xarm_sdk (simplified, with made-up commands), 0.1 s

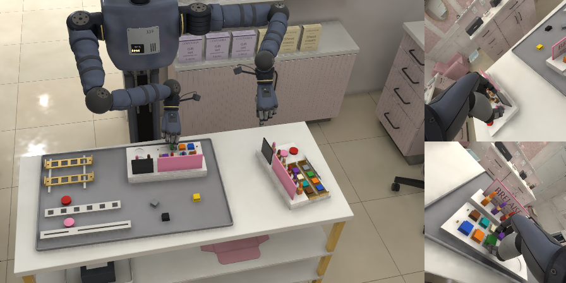R 390 69 49, 10 -12 -99, 99 -6 10, 9, tips 16 31 124, 16 65 125, 6 45 63, -11 43 56, -22 42 51. L 460 390 197, 1 0 -100, -100 10 -1, 21, tips 15 -22 124, 15 -72 125, 6 -44 74, -10 -40 66, -21 -39 60. Base. Camera 1764 -155 1468, -68 19 -71, 22 97 5
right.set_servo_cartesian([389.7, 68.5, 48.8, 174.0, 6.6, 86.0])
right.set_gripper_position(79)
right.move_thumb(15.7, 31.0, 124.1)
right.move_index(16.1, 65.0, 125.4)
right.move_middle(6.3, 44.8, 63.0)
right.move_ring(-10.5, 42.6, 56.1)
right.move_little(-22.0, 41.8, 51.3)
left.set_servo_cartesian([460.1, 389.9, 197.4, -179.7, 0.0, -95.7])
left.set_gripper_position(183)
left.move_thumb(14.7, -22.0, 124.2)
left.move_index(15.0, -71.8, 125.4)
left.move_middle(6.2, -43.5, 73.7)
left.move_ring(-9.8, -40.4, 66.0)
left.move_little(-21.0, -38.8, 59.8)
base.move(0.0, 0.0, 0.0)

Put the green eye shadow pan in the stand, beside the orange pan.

right.set_servo_cartesian([388.1, 67.8, 47.7, 173.0, 6.5, 85.9])
right.set_gripper_position(0)
right.move_thumb(17.0, 42.2, 121.0)
right.move_index(17.3, 53.8, 121.9)
right.move_middle(6.3, 44.8, 62.9)
right.move_ring(-10.7, 42.9, 55.8)
right.move_little(-21.4, 41.0, 51.6)
left.set_servo_cartesian([460.1, 389.8, 197.5, -179.7, 0.0, -95.7])
left.set_gripper_position(186)
left.move_thumb(14.9, -22.3, 124.2)
left.move_index(14.9, -70.7, 125.4)
left.move_middle(6.1, -43.7, 74.0)
left.move_ring(-9.9, -40.1, 65.3)
left.move_little(-20.7, -38.8, 59.8)
